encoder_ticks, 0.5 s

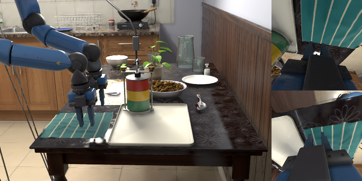R joints -10 1 78 -1 -74 101, 443 -151 57, 8 1 -100, -100 1 -8, 30. L joints -26 10 67 -7 -78 -63, 446 69 56, 3 12 -99, -100 1 -3, 30. Torso joints 834. Base. Camera 707 -1274 525, -7 95 -29, 100 6 -3
1930,2065,2930,2041,1204,3199,30,1755,2160,2808,1968,1158,1326,30,834,0,0,2048

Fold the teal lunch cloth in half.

1947,2193,2764,2048,1191,3179,30,1783,2273,2639,1954,1195,1307,30,834,0,0,2048
